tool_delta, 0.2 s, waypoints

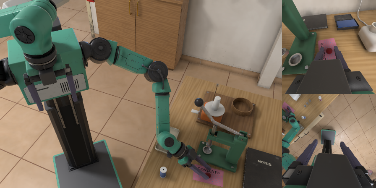R -229 503 467, 0 100 0, -93 0 -37, 80. L 278 1002 514, 76 56 -33, -39 0 -92, 36. Camera 1850, 0 71 70, 100 0 0

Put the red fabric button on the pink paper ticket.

R500500500 L512500468500500500511
